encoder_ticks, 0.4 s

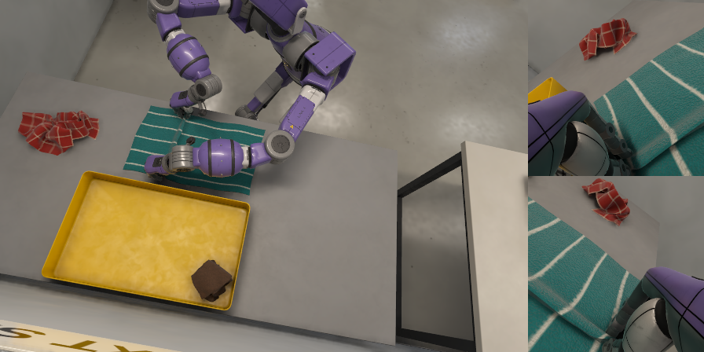R joints 137 21 -112 114 71 -98 144, 491 -82 817, 0 1 -100, 63 -78 0, 1, tips 15 34 124, 18 51 125, 3 50 125, -13 47 121. L joints 115 25 -79 62 89 -56 -18, 683 61 818, 0 1 -100, -63 78 1, 1, tips 15 -35 126, 26 -49 125, 4 -52 126, -13 -47 122. Torso joints 292. Base. Camera 776 529 1882, -32 -20 -93, -75 65 12
3610,2292,770,3347,2856,928,3681,1,15,34,124,18,51,125,3,50,125,-13,47,121,3352,2328,1150,2751,3061,1409,1843,1,15,-35,126,26,-49,125,4,-52,126,-13,-47,122,292,0,0,2048

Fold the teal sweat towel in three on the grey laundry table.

3662,2314,822,3353,2916,890,3628,0,18,59,115,20,36,119,4,40,121,-13,46,121,3395,2341,1171,2779,3060,1360,1875,0,18,-66,113,19,-35,119,5,-44,121,-13,-46,122,291,0,0,2048
